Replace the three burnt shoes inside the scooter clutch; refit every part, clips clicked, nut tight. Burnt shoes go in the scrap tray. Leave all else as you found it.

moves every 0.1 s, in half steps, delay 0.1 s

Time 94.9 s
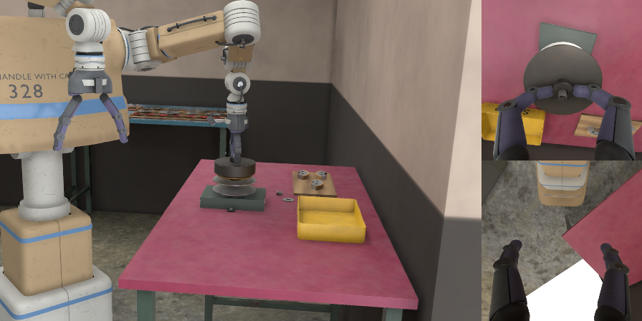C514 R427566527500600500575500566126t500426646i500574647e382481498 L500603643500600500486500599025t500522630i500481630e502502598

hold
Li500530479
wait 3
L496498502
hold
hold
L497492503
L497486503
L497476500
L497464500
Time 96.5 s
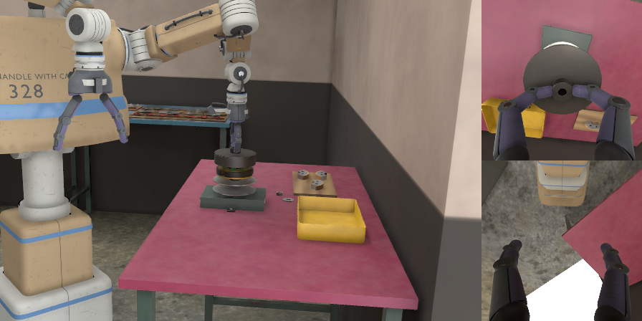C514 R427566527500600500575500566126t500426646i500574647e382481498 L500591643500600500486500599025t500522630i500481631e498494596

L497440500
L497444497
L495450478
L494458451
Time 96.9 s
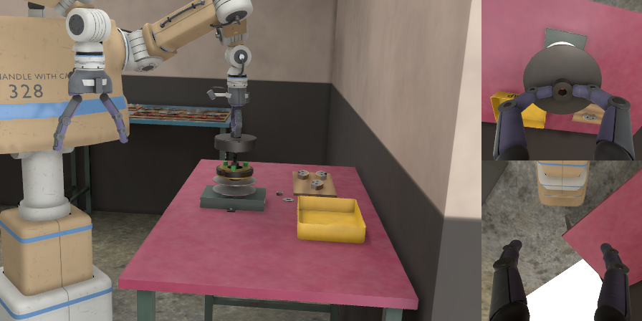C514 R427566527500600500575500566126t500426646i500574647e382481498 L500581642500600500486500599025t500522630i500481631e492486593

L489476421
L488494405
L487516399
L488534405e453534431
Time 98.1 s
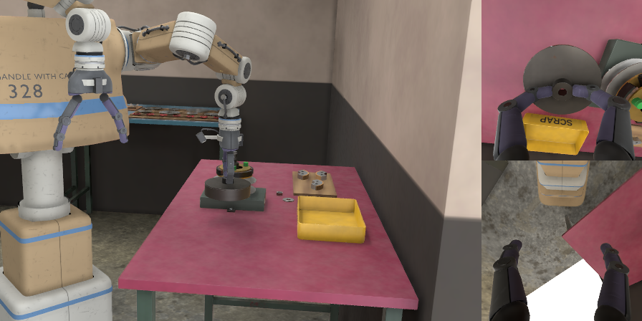C514 R427566527500600500575500566126t500426646i500574647e382481498 L497613600500600501486499599025t500522630i500481631e475517560

L497560497
L497536500
L499518502
L499508502
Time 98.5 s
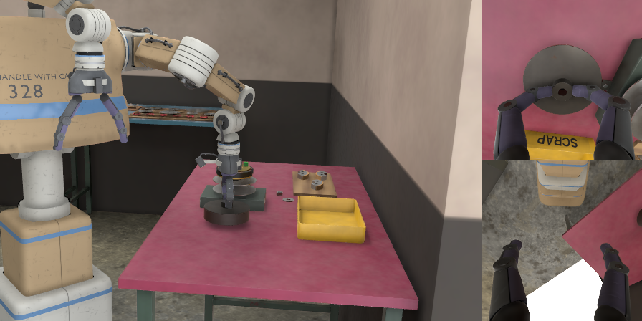C514 R427566527500600500575500566126t500426646i500574647e382481498 L497626600500600500486500599025t500522630i500481631e475526560

hold
hold
hold
hold
hold
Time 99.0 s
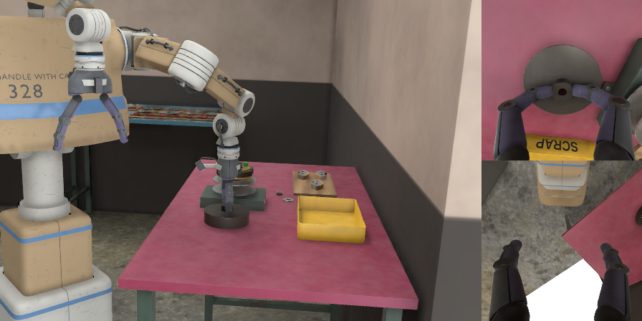C514 R427566527500600500575500566126t500426646i500574647e382481498 L497626600500600500486500599025t500522630i500481631e475527560

L497498500
L497500500
L497502500
L498502499
L497494500
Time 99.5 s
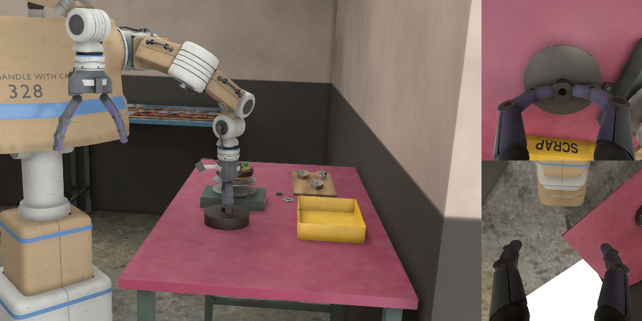C514 R427566527500600500575500566126t500426646i500574647e382481498 L497627600500600500486500599025t500522630i500481631e475528560

hold
hold
hold
hold
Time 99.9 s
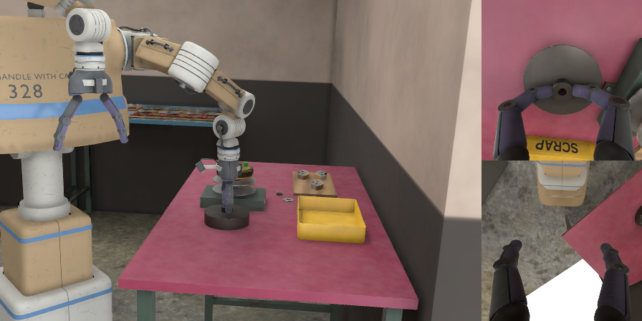C514 R427566527500600500575500566126t500426646i500574647e382481498 L497627600500600500486500599025t500522630i500481631e475528560

hold
L497496500t500485491i500524485
Lt500495497i500509496
Lt500501500i500499500
Lt500503500i500497500
Lt500505500i500495500
Lt500510500i500489499
Lt500506500i500491499
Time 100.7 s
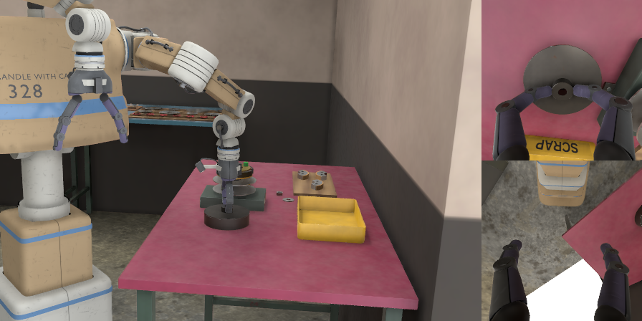C514 R427566527500600500575500566126t500426646i500574647e382481498 L497627600500600500486500599037t500528630i500475631e475528560

Li500495500
Lt500499500i500499500
hold
hold
L497476500t500493500i500505500
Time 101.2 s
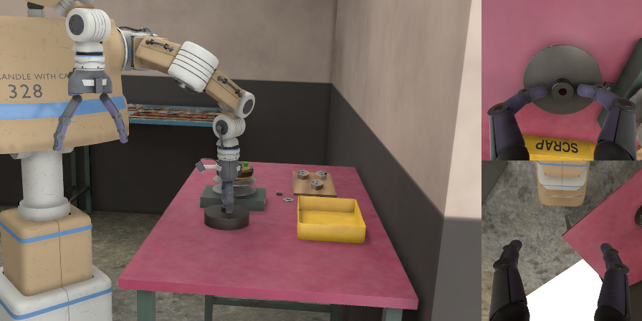C514 R427566527500600500575500566126t500426646i500574647e382481498 L497627600500600500486500599044t500531630i500470631e475528560

L497450503
L499422514i500505500
L500406531t500497500i500505500
L504400558
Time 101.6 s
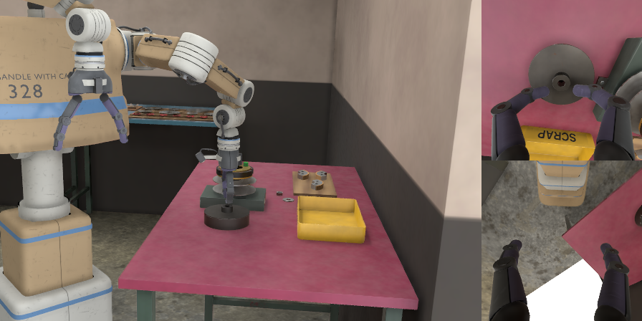C514 R427566527500600500575500566126t500426646i500574647e382481498 L497616602501600500486500599033t500524630i500475631e477516561

L507402583t500498498i500507497
L506412603t500499500i500501500
L504426615t500496498i500510496
L506440619t500501501i500498501
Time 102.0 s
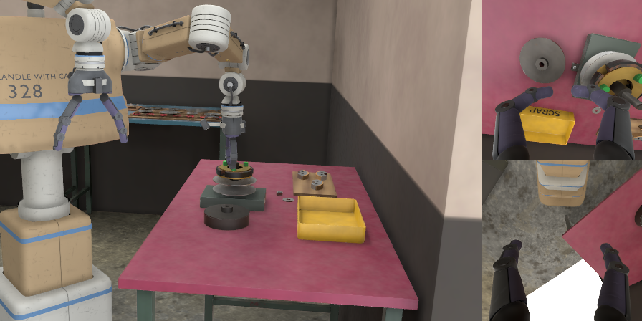C514 R427566527500600500575500566126t500426646i500574647e382481498 L499595622501600500486501599024t500521629i500481629e489502576

L506452616t500501501
L504474593
L502494564
L501500534
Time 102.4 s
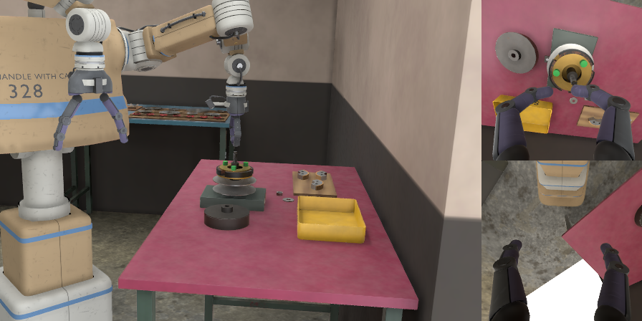C514 R427566527500600500575500566126t500426646i500574647e382481498 L500590640500600499486501599027t500522630i500479630e498498594

hold
L497496500
hold
L499500502500498500500
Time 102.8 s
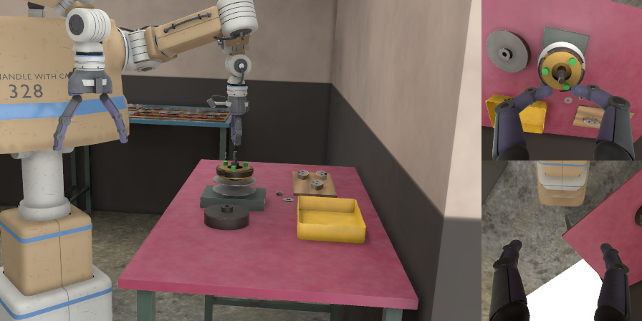C514 R427566527500600500575500566126t500426646i500574647e382481498 L500590643500600500486500599027t500522630i500478630e499498595

L514512509500482500500e507506511
L530526514500466500500
L537538518500458500500
L533546517500460500500
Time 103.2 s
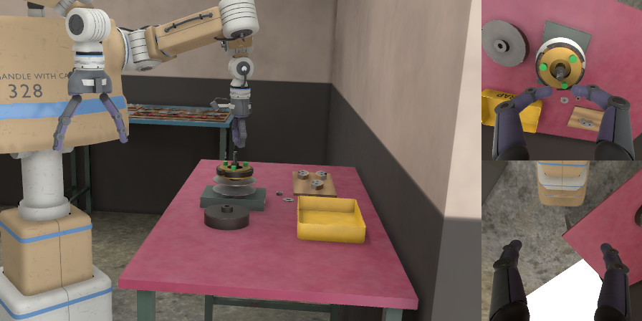C514 R427566527500600500575500566126t500426646i500574647e382481498 L505594645500600500471500596027t500522630i500478630e501501599

L520544511501476498500
L505538504
L497534497500498497500
L496530499t500494500i500505501
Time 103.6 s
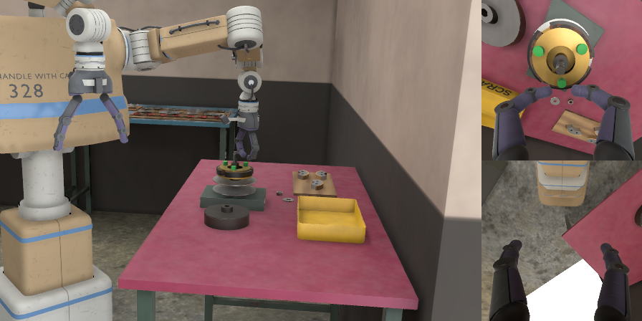C514 R427566527500600500575500566126t500426646i500574647e382481498 L509604647500600500457500590027t500522630i500478630e504507601

L497520500500500500500
Li500505500
Lt500497500i500506500
Li500505500
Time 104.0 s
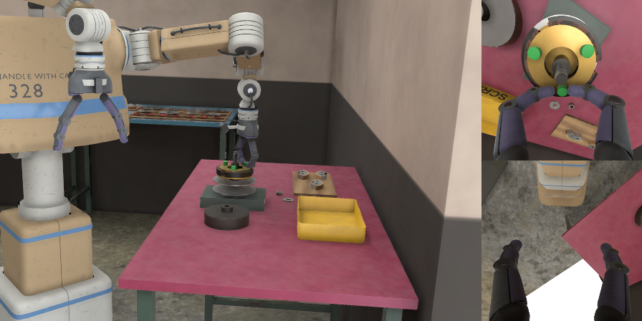C514 R427566527500600500575500566126t500426646i500574647e382481498 L509607647500600500457500590017t500516630i500483631e504509601

Lt500502500i500505500
L497496500i500506500
Lt500493496i500511494
Lt500485491i500520485
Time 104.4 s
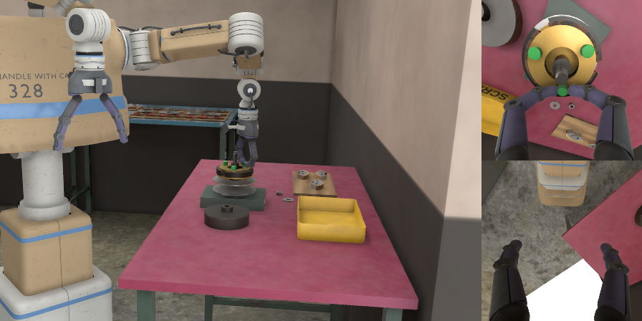C514 R427566527500600500575500566126t500426646i500574647e382481498 L509607646500600500457500590010t500515630i500489631e504509601

Lt500481487i500527477
hold
Lt500481488i500528478
hold
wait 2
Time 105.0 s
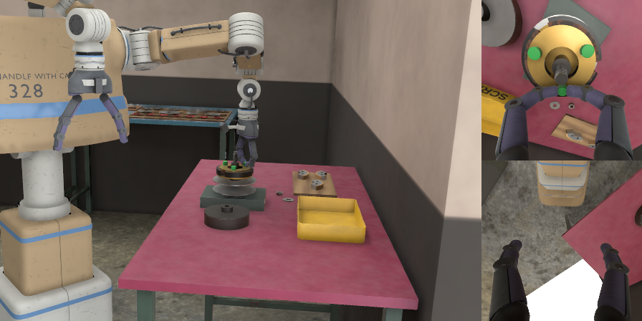C514 R427566527500600500575500566126t500426646i500574647e382481498 L509607647500600500457500590009t500514629i500488631e504509602

L497488500
L497482500
L496478499
L496478499
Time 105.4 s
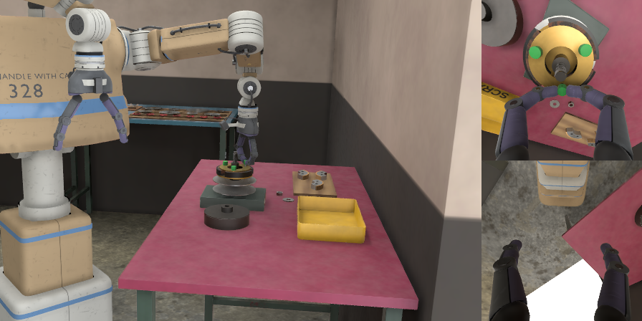C514 R427566527500600500575500566126t500426646i500574647e382481498 L509605647500600500457500590009t500514629i500488631e504507601

L497478500
L497480500
L497484500
L497492500
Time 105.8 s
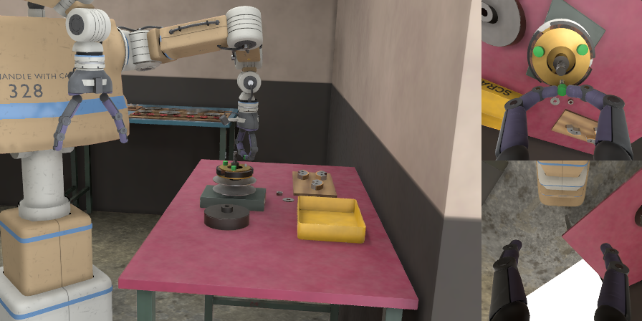C514 R427566527500600500575500566126t500426646i500574647e382481498 L509601647500600500457500590009t500514629i500488631e503505601

hold
hold
L497476500t500484490i500526481
L497456500t500486491i500523483
L496456499t500487492i500521485
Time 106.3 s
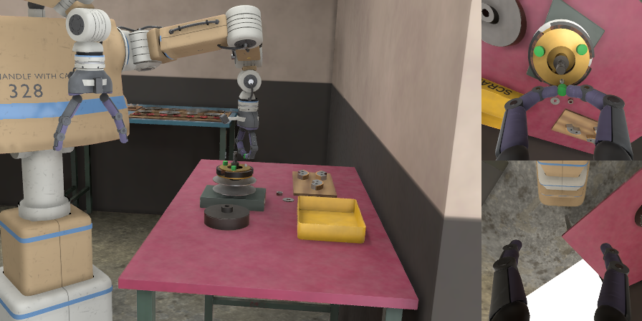C514 R427566527500600500575500566126t500426646i500574647e382481498 L509599647500600500457500590009t500514629i500488631e502502600

L498476509t500488493i500520487
L518510551t500489494i500519488
L538538593i500518488
L542558604t500490494
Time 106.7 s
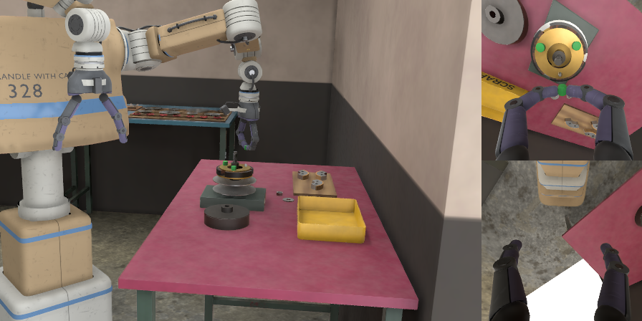C514 R427566527500600500575500566126t500426646i500574647e382481498 L511597653499600500457500590009t500514630i500489631e505504610

L533562589i500517489
L530564577
L528564573
L527568571
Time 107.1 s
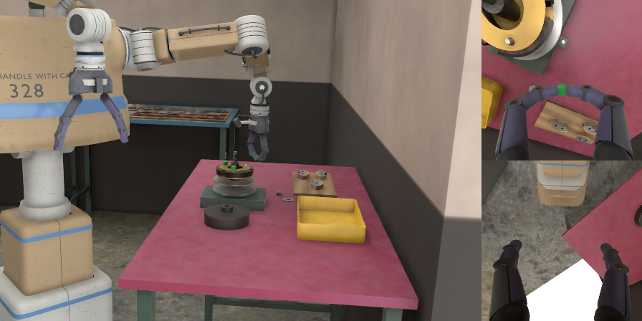C514 R427566527500600500575500566126t500426646i500574647e381481498 L520613673499600500457500590009t500514630i500489631e507514630

L527570571
L527574568t500491495
L525572564
L518552548
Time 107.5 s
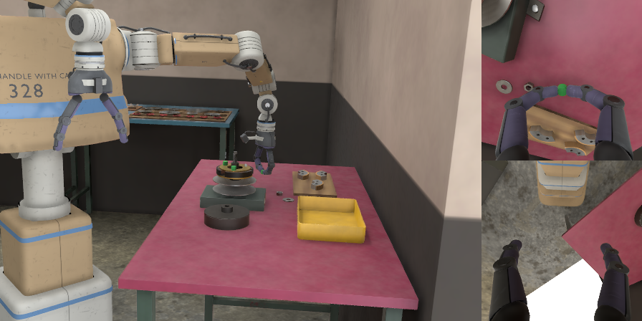C514 R427566527500600500575500566126t500426646i500574647e381481498 L526629687499600499457500590009t500514630i500489631e502525649

L513532531
L510516519504500495500e482502534
L502510507503500497500e485482531
L492506494498500499500e489484522
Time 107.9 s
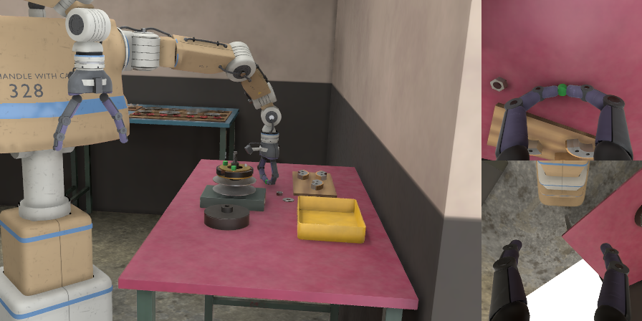C514 R427566527500600500575500566126t500426646i500574647e381481498 L529634692500600501457500590009t500514630i500489631e498527658

Le494494511
L494496498
hold
L498494499
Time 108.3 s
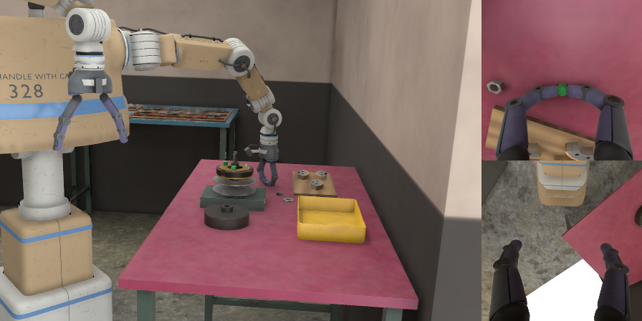C514 R427566527500600500575500566126t500426646i500574647e381481498 L528635692500600500457500590009t500514630i500489631e497526659

L500496503501500498500e494498513
L499504502e483494527
L494508498500500500500e480498530
L491508495499500502500e483506524
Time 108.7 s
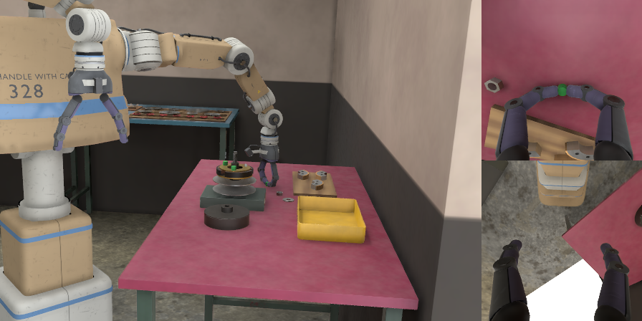C514 R427566527500600500575500566126t500426646i500574647e382481498 L528636692501600500457500590009t500514629i500489631e495525663

L494492501500500500500i500516491e504504493
Le510500485
L496494499
hold
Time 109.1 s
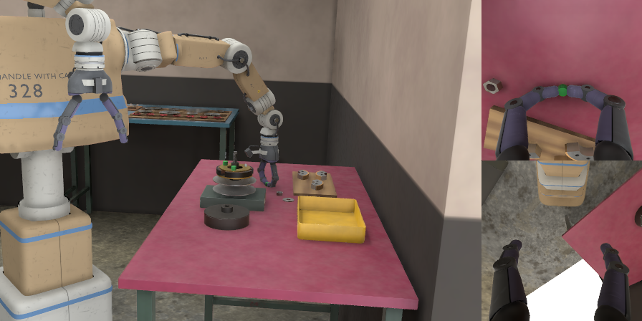C514 R427566527500600500575500566126t500426646i500574647e382481498 L528636692501600500457500590009t500514629i500489630e495525662

hold
hold
Lt500494497i500510495
Lt500499499i500502499
